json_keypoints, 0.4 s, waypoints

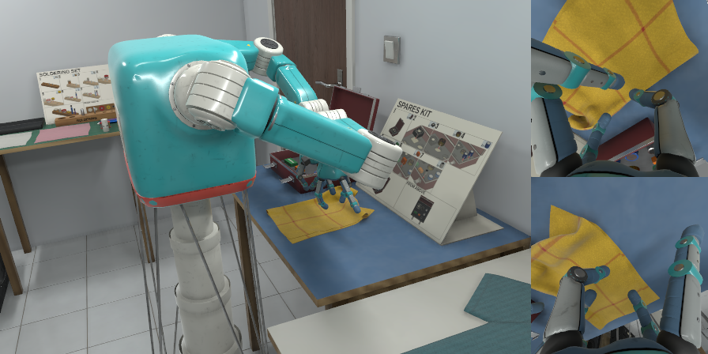R 372 -34 75, 1 -1 -100, -98 -20 0, 40, tips 0 -27 123, 94 0 111, 0 27 123, -96 0 108. L 378 96 75, -1 0 -100, -100 -9 1, 40, tips 0 27 123, 96 0 108, 0 -27 123, -96 0 108. Base. Camera -145 -1058 620, 29 88 -37, 94 -34 -7
{"right": {"points": [371.1, -32.3, 195.2, 401.2, -27.9, 75.3, 342.3, -39.6, 75.1], "thumb": [0.0, -26.8, 123.4], "index": [93.8, 0.0, 110.7], "middle": [0.0, 26.6, 123.3], "ring": [-96.4, 0.0, 108.4]}, "left": {"points": [379.2, 95.5, 194.8, 348.1, 93.2, 75.1, 407.9, 98.9, 74.5], "thumb": [0.0, 26.8, 123.2], "index": [96.0, 0.0, 108.4], "middle": [0.0, -26.7, 123.1], "ring": [-96.2, 0.0, 108.3]}, "base": [0.0, 0.0, 0.000]}

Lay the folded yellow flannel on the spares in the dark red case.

{"right": {"points": [380.2, -20.5, 160.1, 409.9, -14.8, 40.1, 351.5, -29.2, 40.0], "thumb": [0.0, -26.9, 123.4], "index": [96.7, 0.0, 107.8], "middle": [0.0, 27.0, 123.2], "ring": [-96.5, 0.0, 108.3]}, "left": {"points": [382.4, 112.3, 162.6, 351.4, 107.0, 43.0, 410.4, 118.5, 42.3], "thumb": [0.0, 26.6, 123.3], "index": [95.3, 0.0, 109.1], "middle": [0.0, -26.6, 123.2], "ring": [-96.5, 0.0, 108.1]}, "base": [-0.1, 0.0, 0.001]}
